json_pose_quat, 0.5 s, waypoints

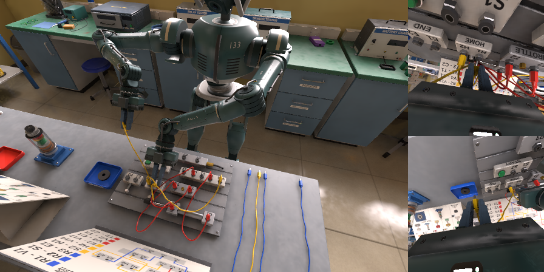R 423 -297 167, 60 0 -80, 0 100 -1, 13. L 571 -113 72, 73 -2 -68, 0 100 -4, 12. Base. Camera 860 143 710, -65 -17 -74, -27 96 1
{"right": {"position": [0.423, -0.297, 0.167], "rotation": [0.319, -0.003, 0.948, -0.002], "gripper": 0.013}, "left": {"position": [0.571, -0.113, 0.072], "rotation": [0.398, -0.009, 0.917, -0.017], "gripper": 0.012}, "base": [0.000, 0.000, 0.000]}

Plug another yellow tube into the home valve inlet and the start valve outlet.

{"right": {"position": [0.424, -0.297, 0.166], "rotation": [0.318, -0.003, 0.948, -0.002], "gripper": 0.000}, "left": {"position": [0.572, -0.112, 0.062], "rotation": [0.392, -0.009, 0.920, -0.017], "gripper": 0.000}}
